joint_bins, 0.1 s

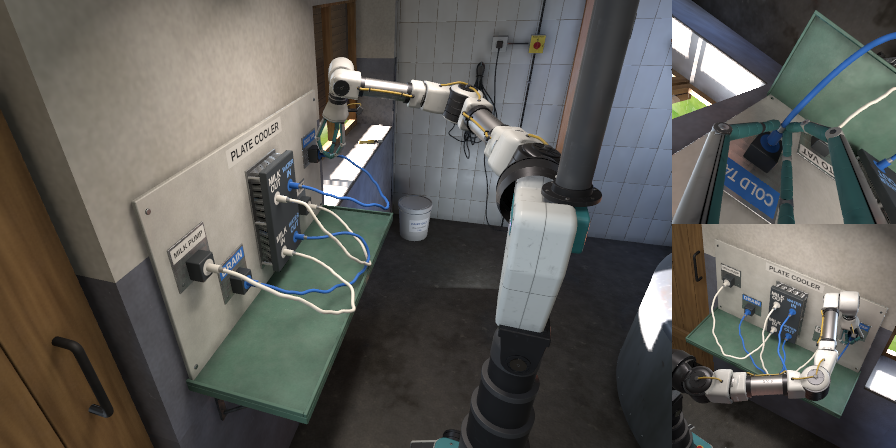R joints 108 63 -95 86 84 -91 -75, 651 -525 272, 24 -13 -96, -12 98 -17, 4, tips 0 -13 198, 3 4 199, -1 6 195. Torso joints 375. Base. Camera 99 709 782, 35 -79 -50, -92 -38 -4

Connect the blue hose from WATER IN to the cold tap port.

127 126 128 124 128 129 127 105 128 128 128 128 128 128 128 128 128 128 128 128 128
